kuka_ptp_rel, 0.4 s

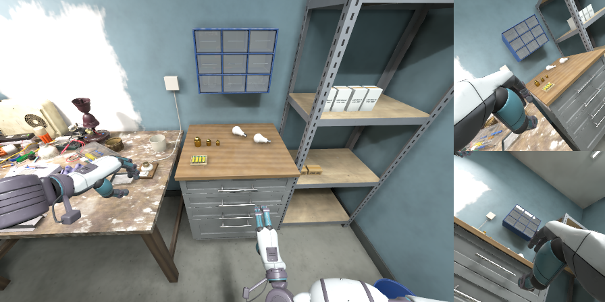R joints 61 49 -94 115 -76 -84 114, 594 -125 778, 93 4 -38, 38 3 93, 75, tips 21 10 153, 29 106 155, 5 106 154. L joints 69 91 -58 137 24 -33 65, 604 322 982, 40 -12 -91, -87 26 -41, 36, tips 22 -30 153, 30 -86 154, 6 -87 154. Torso joints 434. Base. Head 0 37. Camera 224 0 1402, 80 0 -60, 0 -100 0

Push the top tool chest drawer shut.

END
